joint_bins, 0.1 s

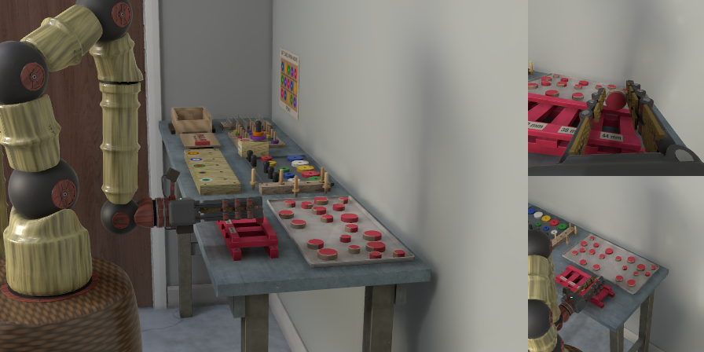R joints -23 -11 66 128 -139 93 -12, 465 -9 95, 95 -30 1, -29 -93 23, 40. Torso joints 82. Base. Camera -275 -1408 600, 47 84 -27, 88 -48 1

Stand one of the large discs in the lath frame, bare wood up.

128 131 132 124 128 130 130 65 128 128 128 128
